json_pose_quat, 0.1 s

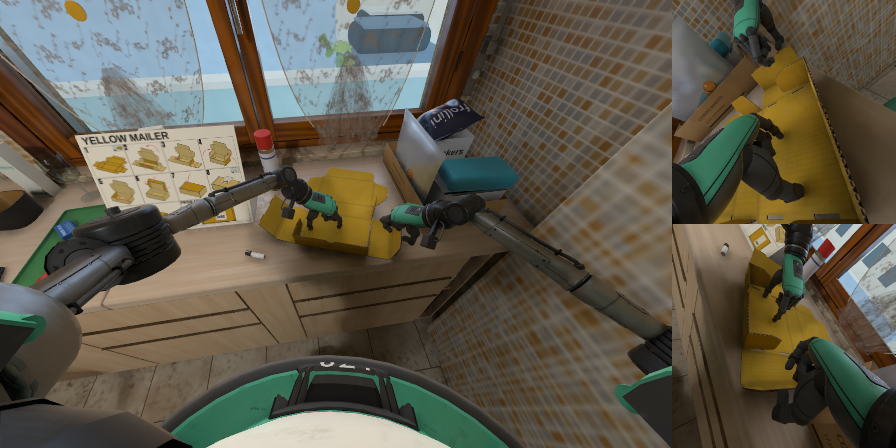R 469 -146 58, 7 3 -100, 62 78 6, 19, tips 13 22 105, 17 68 106, 6 44 71, -10 40 64, -22 39 58. L 527 64 16, 2 -1 -100, -12 99 -1, 53, tips 15 1 124, 14 -90 125, 6 -43 73, -10 -41 65, -21 -40 59. Base. Head 3 50. Camera 70 3 579, 64 4 -77, 6 -100 0
{"right": {"position": [0.469, -0.146, 0.058], "rotation": [0.030, 0.327, 0.944, 0.024], "gripper": 0.019, "thumb": [0.013, 0.022, 0.105], "index": [0.017, 0.068, 0.106], "middle": [0.006, 0.044, 0.071], "ring": [-0.010, 0.040, 0.064], "little": [-0.022, 0.039, 0.058]}, "left": {"position": [0.527, 0.064, 0.016], "rotation": [0.011, -0.062, 0.998, -0.005], "gripper": 0.053, "thumb": [0.015, 0.001, 0.124], "index": [0.014, -0.090, 0.125], "middle": [0.006, -0.043, 0.073], "ring": [-0.010, -0.041, 0.065], "little": [-0.021, -0.040, 0.059]}, "base": [0.000, 0.000, 0.000], "head": [0.059, 0.876]}

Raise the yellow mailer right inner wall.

{"right": {"position": [0.471, -0.140, 0.047], "rotation": [0.028, 0.317, 0.948, 0.017], "gripper": 0.012, "thumb": [0.017, 0.028, 0.105], "index": [0.018, 0.063, 0.105], "middle": [0.006, 0.043, 0.070], "ring": [-0.010, 0.040, 0.062], "little": [-0.021, 0.040, 0.057]}, "left": {"position": [0.526, 0.068, -0.005], "rotation": [0.005, -0.060, 0.998, -0.004], "gripper": 0.050, "thumb": [0.015, -0.002, 0.124], "index": [0.015, -0.090, 0.126], "middle": [0.006, -0.043, 0.072], "ring": [-0.010, -0.041, 0.064]}}
